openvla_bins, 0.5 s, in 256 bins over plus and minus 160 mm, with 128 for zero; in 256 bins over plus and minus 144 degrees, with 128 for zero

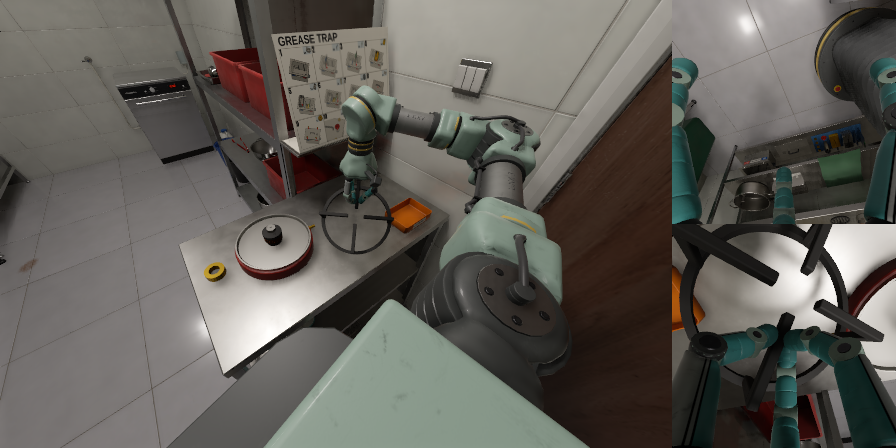R 56 -72 644, -1 71 71, -99 -11 10, 2, tips 0 -14 145, 5 5 144, -4 5 145. L -503 275 186, 0 71 70, 69 -51 52, 142, tips 0 82 147, 71 -41 147, -71 -41 147. Base. Head -47 45. Camera 599, 0 -71 -70

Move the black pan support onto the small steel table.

135 131 179 128 128 128 89 128 128 128 128 128 128 128 128 128 128 128 128 128 128 128 255 128 128 128 128 128 128 128 128 128 128 128 128 128 128
